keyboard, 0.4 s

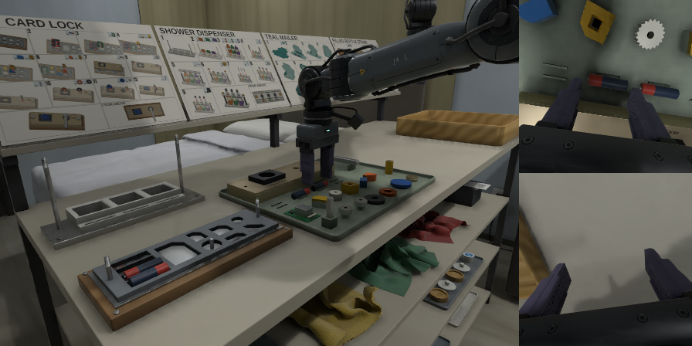R 494 49 1113, 0 100 0, -73 0 -69, 94. L 126 237 742, 0 100 0, -73 0 -69, 59. Base. Camera 271, -1 29 96, 100 3 0

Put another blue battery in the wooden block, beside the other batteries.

L> a1 f11
